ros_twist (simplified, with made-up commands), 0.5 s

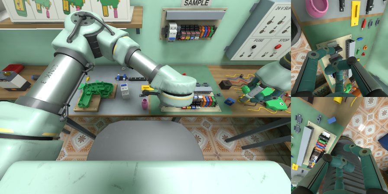R 325 -400 149, 0 0 -100, -100 0 0, 30, tips 0 27 106, 18 11 146, -18 10 146. L 379 -102 74, 51 -8 -86, 80 42 43, 32, tips 0 -27 106, 20 -11 146, -20 -11 147. Base. Head 0 55. Camera 96 -3 475, 58 0 -82, 0 -100 0

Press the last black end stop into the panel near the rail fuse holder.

right_twist: {linear: {x: 0.000, y: 0.000, z: 0.000}, angular: {x: 0.00, y: 0.00, z: 0.00}}
right_gripper: {position: 0.030}
right_thumb: {thumb_x: 0.000, thumb_y: 0.000, thumb_z: 0.000}
right_index: {index_x: 0.000, index_y: 0.000, index_z: 0.000}
right_middle: {middle_x: 0.000, middle_y: 0.000, middle_z: 0.000}
left_twist: {linear: {x: 0.008, y: -0.004, z: -0.001}, angular: {x: -0.33, y: 0.73, z: 1.48}}
left_gripper: {position: 0.032}
left_thumb: {thumb_x: 0.000, thumb_y: 0.000, thumb_z: 0.000}
left_index: {index_x: 0.000, index_y: 0.000, index_z: 0.000}
left_middle: {middle_x: 0.000, middle_y: 0.000, middle_z: 0.000}
cmd_vel: {linear: {x: 0.000, y: 0.000}, angular: {z: 0.000}}
head: {pan: 0.00, tilt: 0.00}
